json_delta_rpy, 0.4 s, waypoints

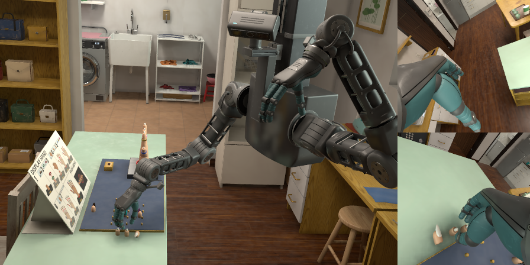R 542 -168 56, 2 0 -100, 95 31 2, 30, tips 14 24 124, 23 69 125, 6 69 125, -10 40 66. L 338 408 672, 0 0 -100, -100 0 0, 96, tips 15 12 123, 21 -106 124, 4 -106 125, -13 -107 122. Base. Camera 980 1189 980, -44 -83 -35, -89 45 7

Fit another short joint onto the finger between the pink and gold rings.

{"right": {"position": {"x": -0.4, "y": 0.2, "z": -3.6}, "rotation": {"roll": 0.1, "pitch": -0.1, "yaw": 0.0}, "grip": 0.27, "thumb": {"thumb_x": 1.0, "thumb_y": 2.5, "thumb_z": 0.0}, "index": {"index_x": 0.0, "index_y": -1.0, "index_z": 0.0}, "middle": {"middle_x": 0.0, "middle_y": -2.0, "middle_z": 0.0}, "ring": {"ring_x": 0.0, "ring_y": -0.1, "ring_z": 0.0}}, "left": {"position": {"x": 0.2, "y": 0.1, "z": -0.1}}, "base": {"forward": -0.1, "left": -0.1, "turn_left": 0.0}}
